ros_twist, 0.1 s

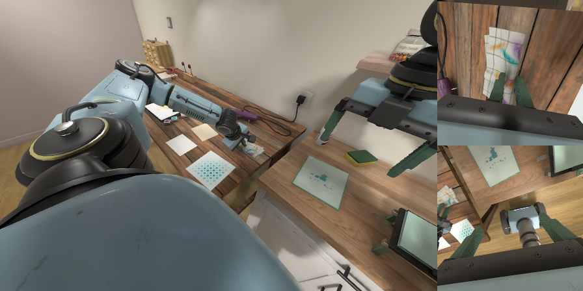R 415 76 288, 0 0 -100, 0 -100 0, 110. L 446 410 23, 50 2 -87, -87 -6 -50, 20. Camera 69 68 493, 42 60 -68, 82 -58 0

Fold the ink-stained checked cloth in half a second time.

right_twist: {linear: {x: 0.000, y: 0.000, z: 0.000}, angular: {x: 0.00, y: 0.00, z: 0.00}}
right_gripper: {position: 0.110}
left_twist: {linear: {x: -0.010, y: -0.004, z: 0.087}, angular: {x: -0.07, y: 0.05, z: 0.17}}
left_gripper: {position: 0.020}
